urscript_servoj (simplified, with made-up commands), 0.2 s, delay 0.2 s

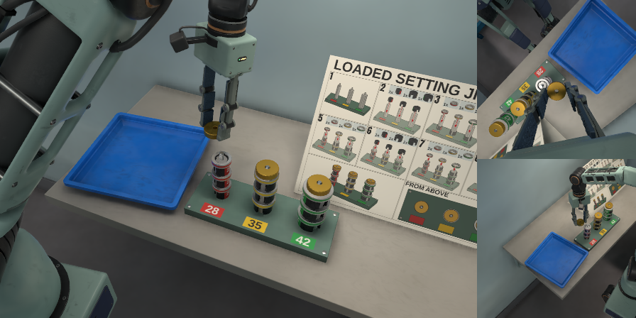R joints 70 35 62 102 -29 71 -140, 429 -174 184, -12 9 -99, 62 79 -1, 43. Torso joints 347. Base. Camera -133 -333 653, 70 14 -70, 22 -98 2
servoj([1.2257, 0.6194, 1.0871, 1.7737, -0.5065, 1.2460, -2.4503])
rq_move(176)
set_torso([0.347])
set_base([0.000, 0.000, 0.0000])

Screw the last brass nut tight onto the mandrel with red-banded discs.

servoj([1.3480, 0.6063, 1.1576, 1.8481, -0.5602, 1.2590, -2.7349])
rq_move(193)
